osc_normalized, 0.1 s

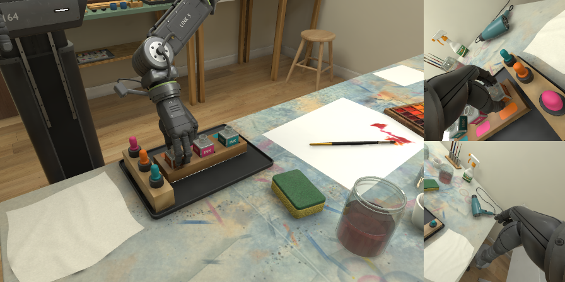R 570 -141 347, 0 0 -100, 100 0 0, 81, tips 13 -10 103, 18 89 104, 3 90 105, -11 90 102, -24 88 86. L 566 88 56, 0 0 -100, -99 11 0, 32, tips 12 -17 105, 20 -61 106, 5 -61 105, -8 -36 47, -18 -35 43. Base. Camera 1001 -169 442, -64 52 -57, 63 77 -1

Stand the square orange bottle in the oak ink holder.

[0.000, 0.000, 0.000, 0.000, 0.000, 0.000, -1.00, 0.000, 0.000, 0.000, 0.000, 0.000, 0.000, 0.000, 0.000, 0.000, 0.000, 0.000, 0.000, 0.000, 0.000, 0.000, 0.000, 0.000, 0.000, 0.000, 0.000, 0.000, 0.11, -0.001, 0.011, 0.001, -0.001, -0.009, 0.000, 0.001, -0.011, 0.002, 0.000, 0.000, 0.000, 0.000, 0.000, 0.000, 0.000, 0.000, 0.000]
